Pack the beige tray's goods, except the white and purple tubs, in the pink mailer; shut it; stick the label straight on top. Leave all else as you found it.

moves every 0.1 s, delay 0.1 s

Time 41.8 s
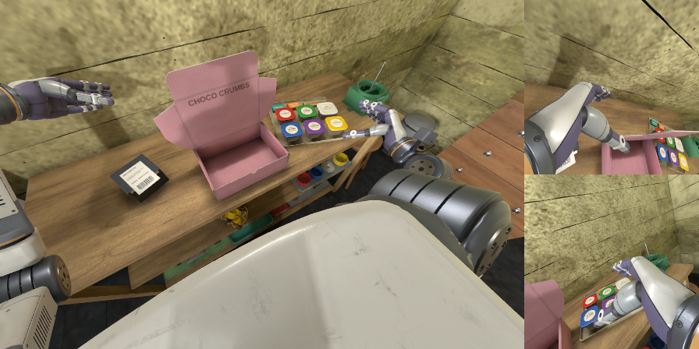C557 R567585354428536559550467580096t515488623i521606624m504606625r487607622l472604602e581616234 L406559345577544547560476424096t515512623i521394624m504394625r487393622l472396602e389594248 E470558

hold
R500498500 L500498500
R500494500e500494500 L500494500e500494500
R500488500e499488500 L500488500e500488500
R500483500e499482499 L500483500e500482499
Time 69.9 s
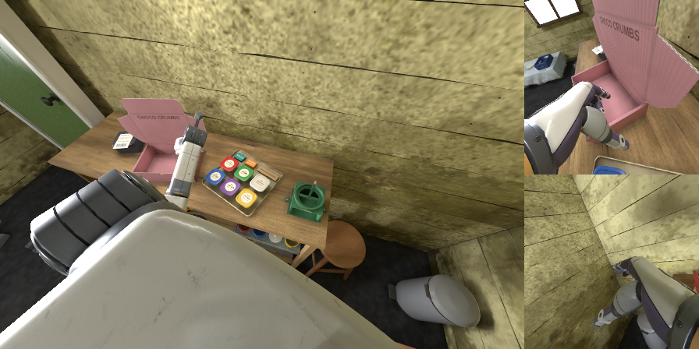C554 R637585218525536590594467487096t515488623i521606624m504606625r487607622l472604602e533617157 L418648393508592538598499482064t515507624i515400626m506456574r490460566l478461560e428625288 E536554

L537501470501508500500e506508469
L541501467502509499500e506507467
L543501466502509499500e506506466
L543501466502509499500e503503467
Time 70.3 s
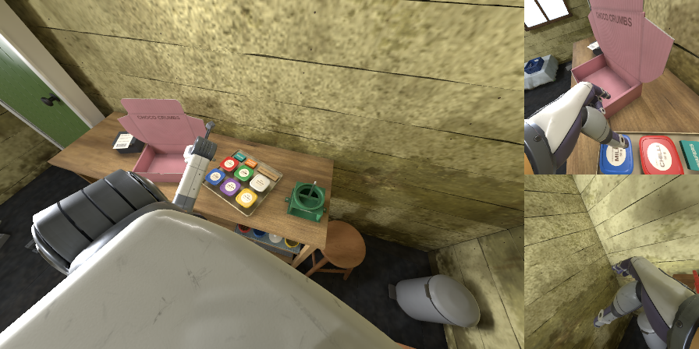C554 R637585218525536590594467487096t515488623i521606624m504606625r487607622l472604602e533617157 L434649380512591539595500470063t515506624i515401626m506456574r490460566l478461560e430628274 E536554

L542501467502509499500e491497473
L542502466501510499500e490496475
L542502466501510499500e488495480
L542502466501509499500e488495484
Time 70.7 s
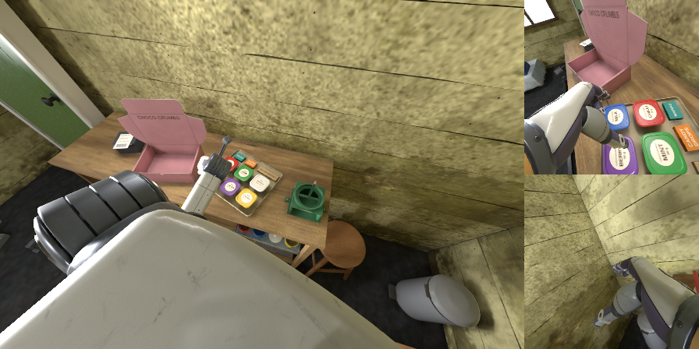C554 R637586218525536590594467487096t515488623i521606624m504606625r487607622l472604602e533617157 L453649365519590539590500457063t515506624i515401626m506456574r490460566l478461560e427627264 E536554

L541502467501509499500e494497484
L541502468501510499500e497498486
L540503469502509499500e493497492
L534506472501508499500e494497494
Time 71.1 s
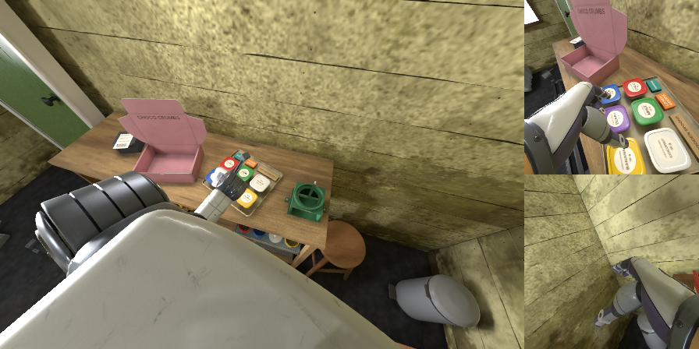C554 R637586218525536590594467487096t515488623i521606624m504606625r487607622l472604602e532617157 L471650351525589538584500446063t515506624i515401626m506456574r490460566l478461560e425626259 E536554

L528510477501507499500e500499492
L521515484501505499500e503499491
L514518489500503500500e502499492
L507518494e501499495
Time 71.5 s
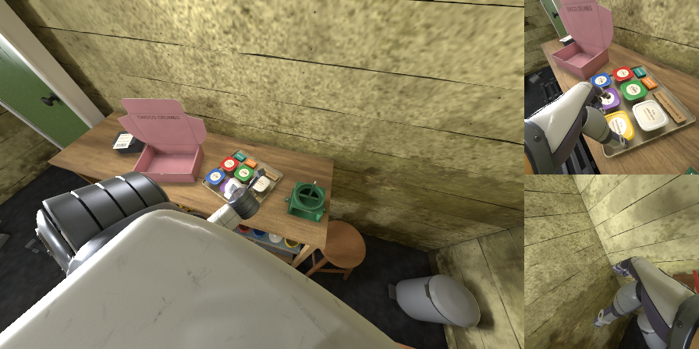C554 R637585218525536590594467487096t515488623i521606624m504606625r487607622l472604602e533617157 L481654343528588537579500439063t515506624i515401626m506456574r490460566l478461560e425625256 E536554

L502517498
L500513500
L500507501
L500503500
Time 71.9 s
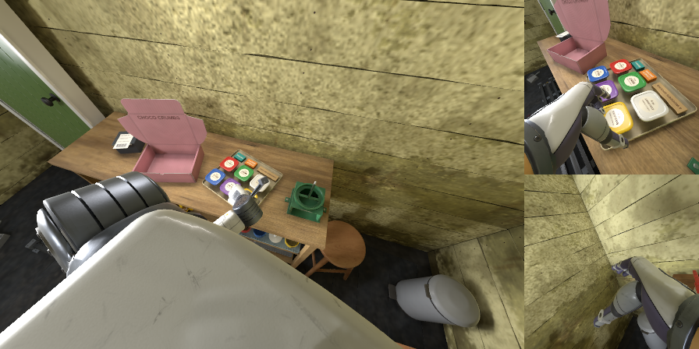C554 R637586218525536590594467487096t515488623i521606624m504606625r487607622l472604602e533617157 L483661341529588537579500438063t515506624i515401626m506456574r490460566l478461560e425625254 E536554

L500501500
hold
hold
L497501502500501499500
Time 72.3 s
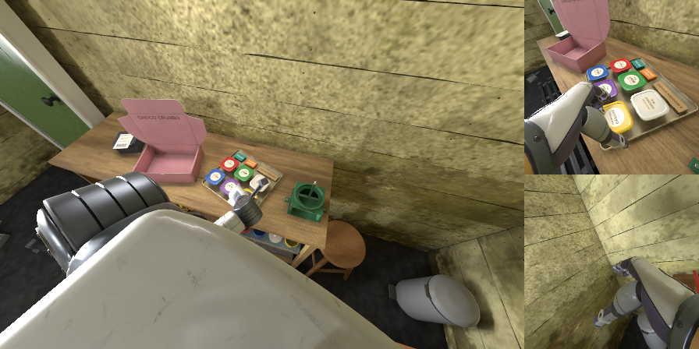C554 R637586218525536590594467487096t515488623i521606624m504606625r487607622l472604602e532617157 L483662341529588537579500438063t515506624i515401626m506456574r490460566l478461560e425625254 E536554

L495503503
L495508503
L496512502
L497516501
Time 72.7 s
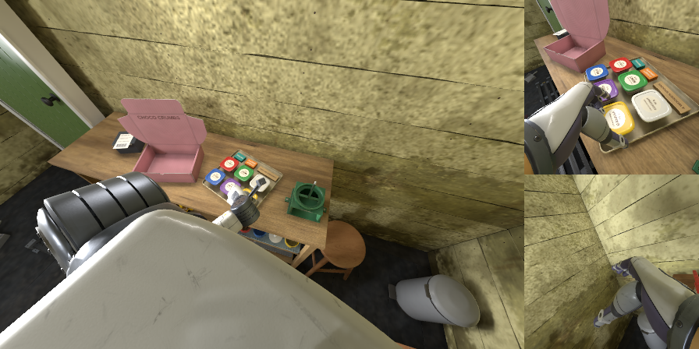C554 R637586218525536590594467487096t515488623i521606624m504606625r487607622l472604602e533617157 L481665342530588536578500437063t515506624i515401626m506456574r490460566l478461560e424624254 E536554

L499516500
L500514500e498500502
L500511500
L500506500
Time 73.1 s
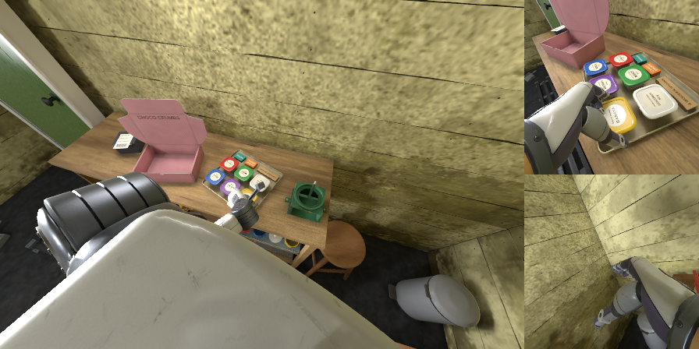C554 R637586218525536590594467487096t515488623i521606624m504606625r487607622l472604602e532617157 L481670343530588537578500437063t515506624i515401626m506456574r490460566l478461560e423624255 E536554

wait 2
L500500500
Lt500494500i500505500
Lt500488500i500511500
Lt500488500i500511500
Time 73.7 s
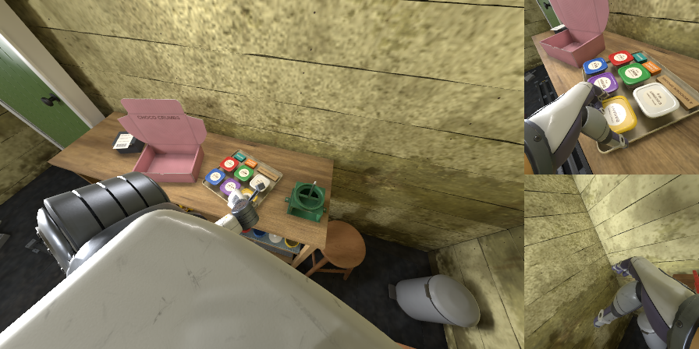C554 R637586218525536590594467487096t515488623i521606624m504606625r487607622l472604602e533617157 L481671343530588537578500437058t515503625i515404626m506456574r490460566l478461560e423624255 E536554

Lt500500501i500499500
Lt500496502i500503502m500500498r500499498l501499498
Lt500491502i500508502m500500497r500500497
Lt500491501m500500497r500500497l501500497
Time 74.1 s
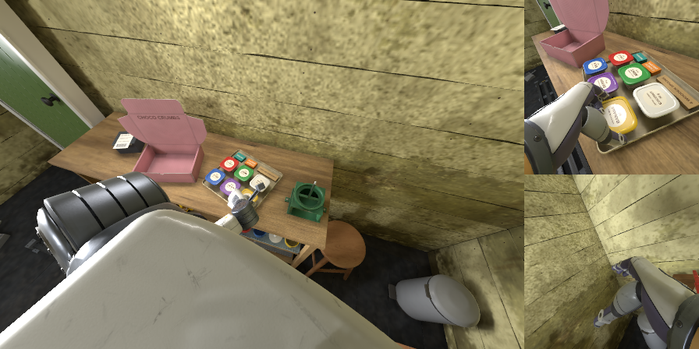C554 R637586218525536590594467487096t515488623i521606624m504606625r487607622l472604602e533617157 L481671343530588537578500437054t515499625i515406626m506456573r490460565l479461558e423624255 E536554

Li500509501m500500497r500500497l501500498
Lm500500497r500500497l500500498
Lm500500497r500500497l500500498
Lm500500497r500500497l500500498
hold
L500497500m500500497r500499497l500499498
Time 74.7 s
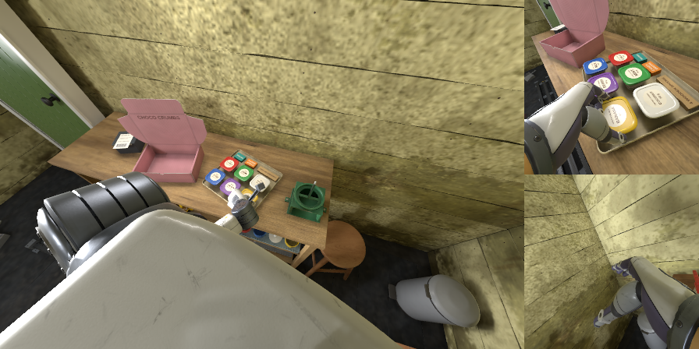C554 R637586218525536590594467487096t515488623i521606624m504606625r487607622l472604602e533617157 L481671343530588537578500437053t515499626i515407626m506456567r490460560l479460554e423624255 E536554

L500491500
L500479500i501508501m501500497l500499498
L500469500
L496460502m500499498r500499499l500499499e496500505
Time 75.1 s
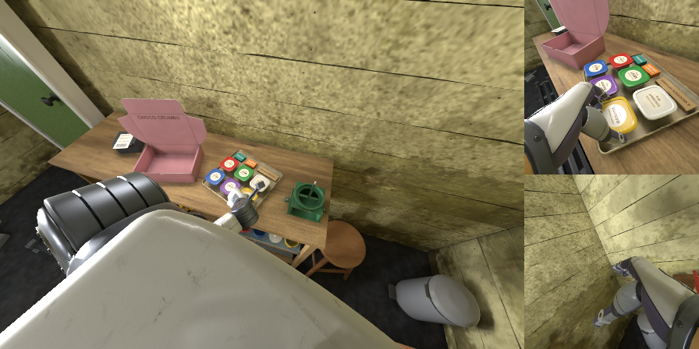C554 R637586218525536590594467487096t515488623i521606624m504606625r487607622l472604602e533617157 L481665342530588536578500437053t515499626i515407627m506456564r490459557l478459552e423624254 E536554

L490459506500499500500e494499509
L478468513500497500500e491497509
L467481519500494500500r499499499e487495508
L457491524500493500500e483493508
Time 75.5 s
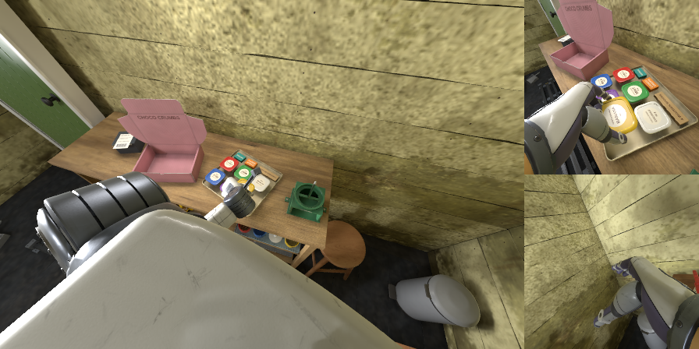C554 R637586218525536590594467487096t515488623i521606624m504606625r487607622l472604602e532617157 L476651345529588537579499439053t515499625i515407627m506455563r490459557l478458551e421624257 E536554

L452497527500492500500e482492507
L449500528501491500500e483492507
L449500528501491500500e484492508
L449500528500491501500e486493510
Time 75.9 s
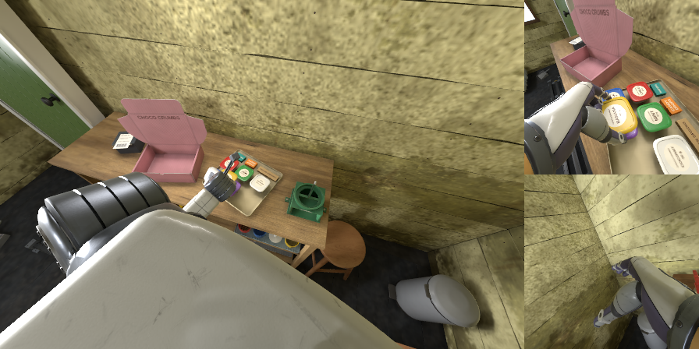C554 R637586218525536590594467487096t515488623i521606624m504606625r487607622l472604602e533617157 L454649358524588541586499450053t515499625i515407627m506455563r489458556l478458551e412620261 E536554

L450500528500491501500e488493512
L449500528500491500500e488494513
L450500528500492500500e489494514
L450500528500492500500e491494515
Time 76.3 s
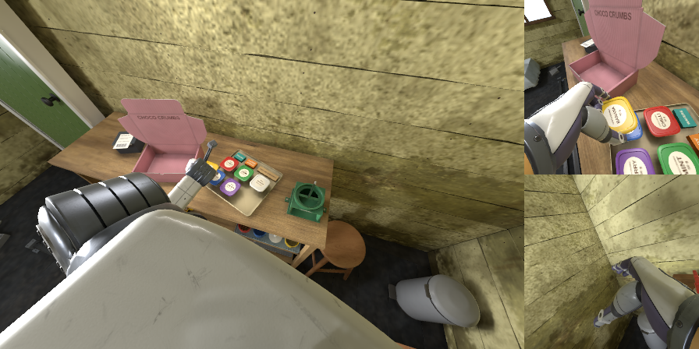C554 R637585218525536590594467487096t515488623i521606624m504606625r487607622l472604602e533617157 L432649370519588543592499461053t515499625i515407627m506455563r489458556l478458551e407617267 E536554

L449499528500491501500e492494517
L449500527500491501500e493494519
L450500528500491500500e493494521
L450500528501491500500e494493523
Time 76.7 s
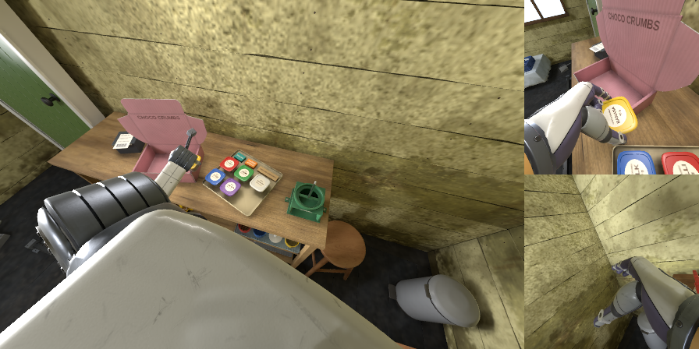C554 R637586218525536590594467487096t515488623i521606624m504606625r487607622l472604602e533617157 L410650382513588545596499473053t515499625i515407627m506455563r489458556l478458551e404614275 E536554

L450499528501491501500e494493525
L450499527500492501500e495492527
L450500527500492500500e496490529
L450500528500491500500e497488532
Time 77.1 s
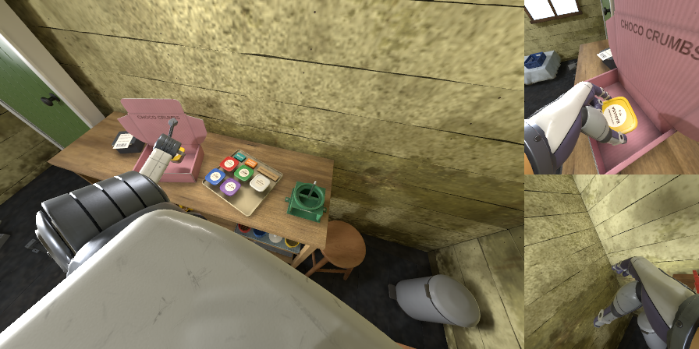C554 R637585218525536590594467487096t515488623i521606624m504606625r487607622l472604602e533617157 L389649394508588546599499485053t515499625i515407627m506455563r489458556l478458551e401610286 E536554

L452502527500491501500t502492501i500508501r500499499e499488534
L460506525500493501500e502489532
L471513521500495501500
L484521515
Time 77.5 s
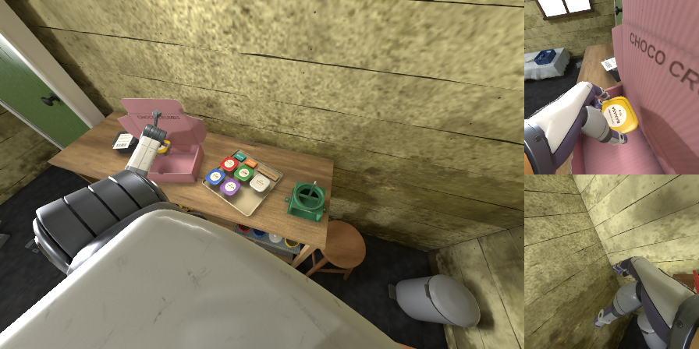C554 R637585218525536590594467487096t515488623i521606624m504606625r487607622l472604602e533617157 L371651404503588547600499495053t516499626i515407627m506455563r490457556l478458551e401606297 E536554

L494528510t499492500
L499532506500499500500
L501532502
L501528500
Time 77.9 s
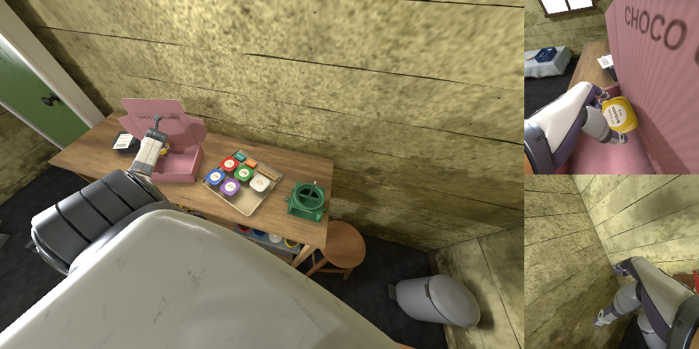C554 R637585218525536590594467487096t515488623i521606624m504606625r487607622l472604602e533617157 L367663409502588547600499498053t515499625i515407627m506455563r490457556l478458551e407607306 E536554

L501522499
L501514500t501491501i500509501
L501507500
hold
